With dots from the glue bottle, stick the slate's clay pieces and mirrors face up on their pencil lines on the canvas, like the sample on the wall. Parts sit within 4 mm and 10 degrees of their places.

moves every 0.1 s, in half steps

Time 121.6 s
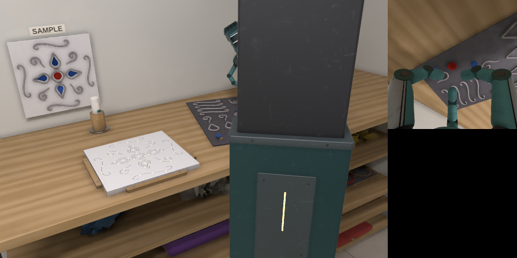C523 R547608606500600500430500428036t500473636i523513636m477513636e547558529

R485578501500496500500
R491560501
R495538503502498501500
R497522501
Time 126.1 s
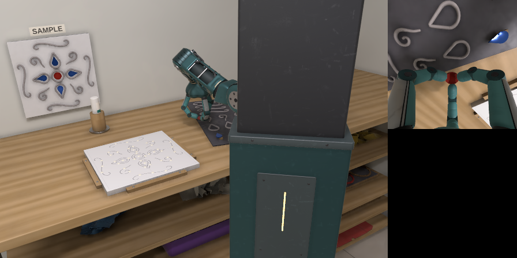C523 R499618551500600501440501420022t500479636i517510636m484509637e535577494

R416502402498486499500
R414502401497484501500
R414500401497484501500i497497498m504497497
R416500402497484501500i497497498m504496497
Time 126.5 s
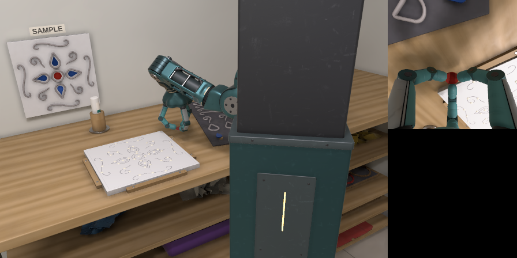C523 R480618530500600501449501414022t500479636i517510636m484509637e529577486

R417500400498484499500i497496498m504496497
R416500402500486500500i497496497m504496497
R417500404499488502500i497496497m504496497
R424502410497488501500i497496497m504496497
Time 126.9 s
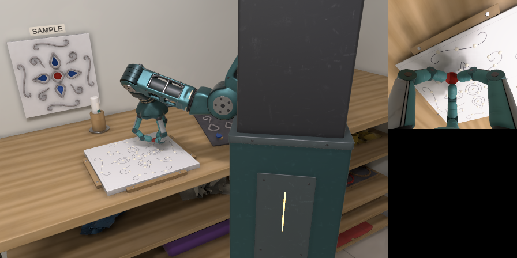C523 R462618508501600501458501409022t500479636i517510636m484509637e519574479

R436504425497490501500i497496498m504496497
R451506442497494501500i497496498m504496497
R469510460i497496498m504496497
R482510477499498502500i497496498m503496497
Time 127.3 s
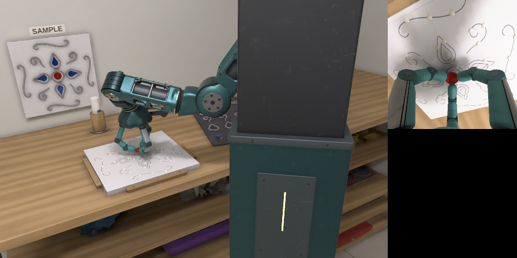C523 R453620497500600500462500407022t500479636i517510636m484509637e511570474

R494508492i497496498m503496497
R498502499i497496498m503496497
Ri497496497m503496497
Ri497496497m503496497
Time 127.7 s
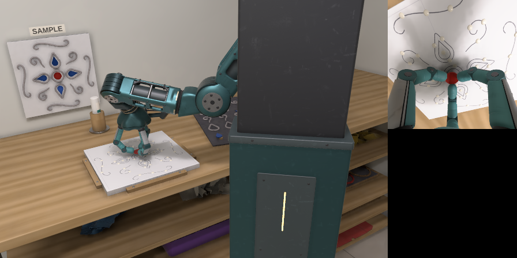C523 R452621497500600500463500407022t500479636i517510636m484509636e511569474

R500500500i497496497m503496497
R501500496i497496498m503496497
R500504494i497496498m503496497
R500512494i497496498m503496497
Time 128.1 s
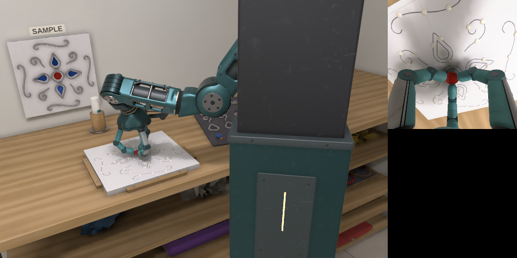C523 R452621496500600500463500407022t500479636i517510636m484509636e511569474

R501518498i497496498m503496498
R500516500t500504498i497496498m503496498
R500510500i497496498m503496498
R500506500i497496497m503496497
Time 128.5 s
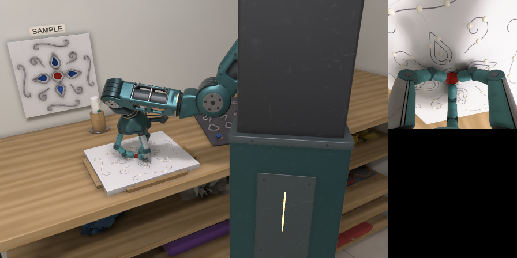C523 R452624496500600500463500407022t500479636i517510636m484509636e511569473

Rt500503499i497496498m503496498
Ri497496498m503496498
Ri497496498m503496498
Ri497496498m503496498
R502504501i497496498m503496498
Ri497496498m503496498
R502500501i497496498m503496498
R502498501i497496498m503496498
Rt500504498i497496498m503496498
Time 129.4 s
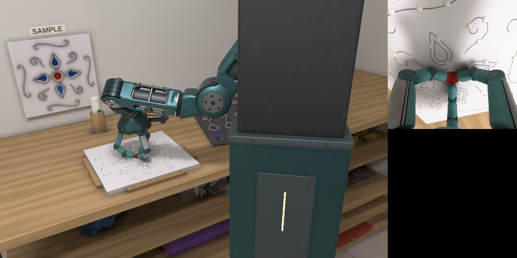C523 R452624496500600500463500407022t500479637i517510637m484509637e511570473

Ri497496498m503496498
Ri497496498m503496498
Ri497496497m503496497
Ri497496497m503496497
Ri497496497m503496497
Rt500503498i497496498m503496498
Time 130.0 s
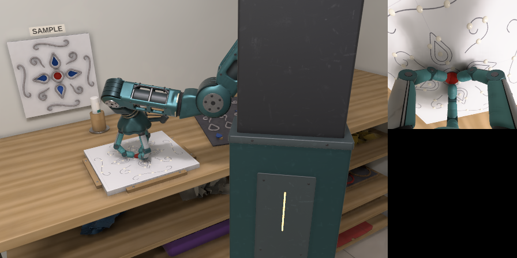C523 R452624496500600500463500407022t500480637i517510637m484509637e511570473

Ri497496498m503496498
Ri498497498m502497498
Rt500501499i499499499m501499499
Rt500499500i501500500m499500500
Rt500498500i501501500m499501500
Rt500497500i502501500m498501500
Rt500494500i506503500m493504500
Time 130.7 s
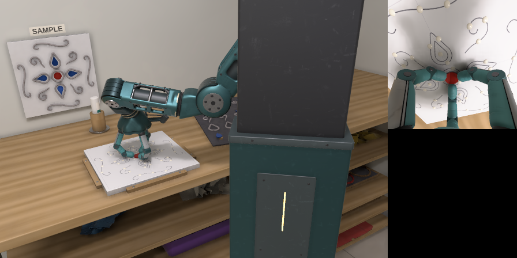C523 R452624496500600500463500407025t500478637i517510637m483510637e511570473

Ri506504500m493504500
hold
hold
hold
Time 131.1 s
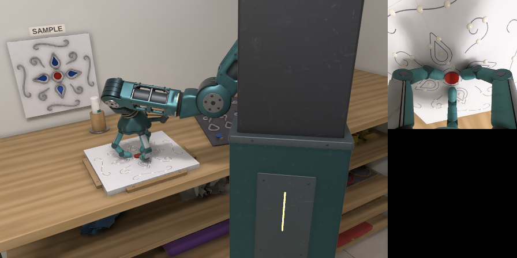C523 R452624496500600500463500407038t500473637i524514637m476514637e511570473

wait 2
R500498500
R500488500
R503478503
R522478517
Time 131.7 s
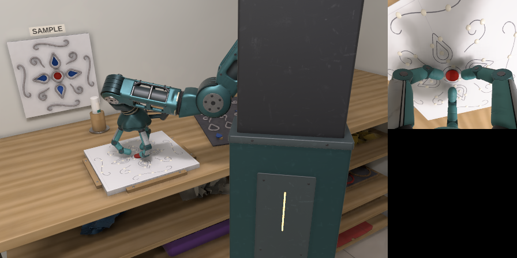C523 R453621496500600500463500407038t500473637i524514637m476514637e511570474

R546482534
R570490550
R586496559
R596500562501502498500
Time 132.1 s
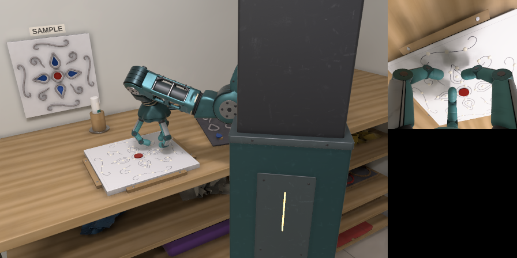C523 R469619507500600500462500407038t500473637i524514637m476514637e523576476

R601500560
R604500557500506500500
R606500551500508500500
R609500548501510498500
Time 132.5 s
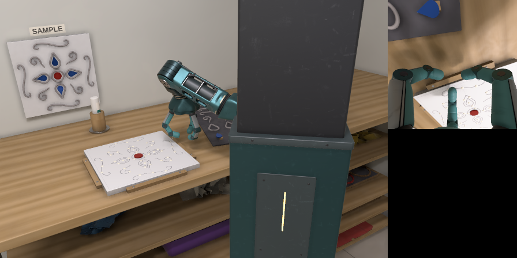C523 R492619519499600499458499409038t500473637i524514637m476514637e540581477

R609500546501512498500
R610500542503514499500
R612500538503516499500
R613500534501520498500
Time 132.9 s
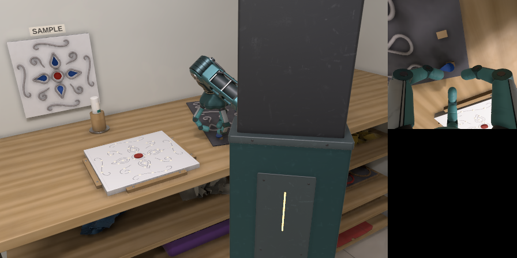C523 R516618528499600500448500414038t500473637i524514637m476514637e554583473

R612500532501522498500
R611500527501524498500
R604502523501524498500
R589504518503522499500
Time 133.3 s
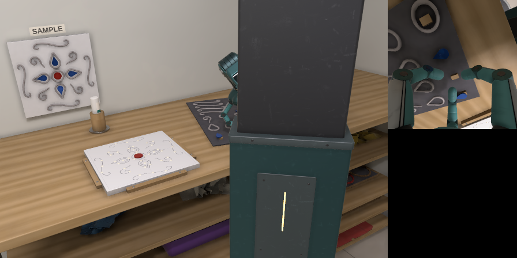C523 R540619533500600499434499425038t500473637i524514637m476514637e560584467

R569506514503518499500
R545508510501512498500
R525510506501506498500
R510508501
